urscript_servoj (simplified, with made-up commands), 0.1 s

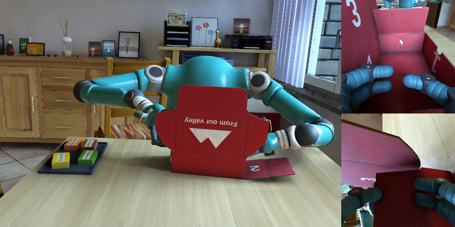R joints 82 75 -48 122 -128 27 17, 587 -64 114, 60 73 -34, 1 -42 -91, 43, tips 0 -31 129, 12 29 130, -12 29 131. L joints 66 59 -21 91 -52 65 -162, 556 111 71, 1 -96 -28, -100 1 -9, 13, tips 0 15 129, 12 -15 131, -12 -16 131. Torso joints 310. Base. Camera 1553 61 422, -96 -14 -24, -15 99 3
right: servoj([1.4318, 1.3173, -0.8364, 2.1325, -2.2290, 0.4666, 0.3035])
right: rq_move(168)
right: set_thumb([0.000, -0.031, 0.129])
right: set_index([0.012, 0.029, 0.130])
right: set_middle([-0.012, 0.029, 0.131])
left: servoj([1.1512, 1.0354, -0.3722, 1.5857, -0.8992, 1.1397, -2.8254])
left: rq_move(228)
left: set_thumb([0.000, 0.015, 0.129])
left: set_index([0.012, -0.015, 0.131])
left: set_middle([-0.012, -0.016, 0.131])
set_torso([0.310])
set_base([0.000, 0.000, 0.0000])

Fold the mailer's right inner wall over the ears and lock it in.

right: servoj([1.4239, 1.3116, -0.8552, 2.1275, -2.2505, 0.4994, 0.2764])
right: rq_move(165)
right: set_middle([-0.012, 0.032, 0.131])
left: servoj([1.1302, 1.0154, -0.3713, 1.5679, -0.8885, 1.1449, -2.8458])
left: rq_move(230)
left: set_middle([-0.012, -0.014, 0.130])
